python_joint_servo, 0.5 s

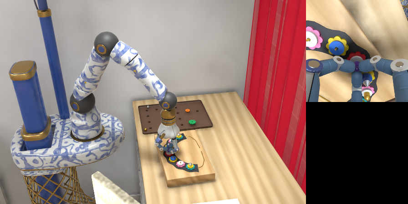R joints 36 23 10 116 -5 41 -138, 420 -188 905, 1 0 -100, -43 90 0, 8, tips 0 -12 132, 11 6 133, -10 5 133. Torso joints 522. Base. Camera 245 -1366 1871, 8 85 -52, 99 -12 -4
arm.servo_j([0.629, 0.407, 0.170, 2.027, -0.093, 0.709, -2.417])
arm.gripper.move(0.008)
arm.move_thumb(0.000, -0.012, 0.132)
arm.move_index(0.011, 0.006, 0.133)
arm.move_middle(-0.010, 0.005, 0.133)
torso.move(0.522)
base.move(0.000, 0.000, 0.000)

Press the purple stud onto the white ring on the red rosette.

arm.servo_j([0.626, 0.437, 0.166, 2.032, -0.101, 0.676, -2.411])
arm.gripper.move(0.000)
arm.move_thumb(0.000, -0.008, 0.129)
arm.move_index(0.003, 0.002, 0.127)
arm.move_middle(-0.003, 0.002, 0.127)
